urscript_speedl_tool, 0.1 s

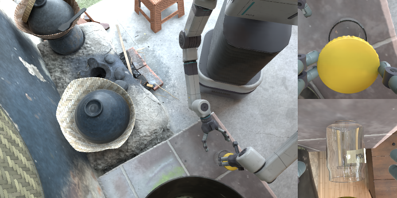R 297 1169 137, 38 47 -80, 90 0 44, 114, tips 0 -66 145, 12 65 147, -12 65 146. L 331 1068 39, 0 100 0, 100 0 6, 76, tips 0 49 145, 12 -44 147, -12 -45 147. Camera 1557, -7 94 33, 100 7 0

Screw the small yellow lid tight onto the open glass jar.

speedl(in_tool([0.000, 0.000, 0.000, 0.00, 0.00, 0.00]), a=5) # right
rq_move(23) # right
set_thumb([0.000, 0.000, 0.000]) # right
set_index([0.000, 0.000, 0.000]) # right
set_middle([0.000, 0.000, 0.000]) # right
speedl(in_tool([0.000, 0.000, 0.000, 0.00, 0.00, 0.00]), a=5) # left
rq_move(132) # left
set_thumb([0.000, 0.000, 0.000]) # left
set_index([0.000, 0.000, 0.000]) # left
set_middle([0.000, 0.000, 0.000]) # left
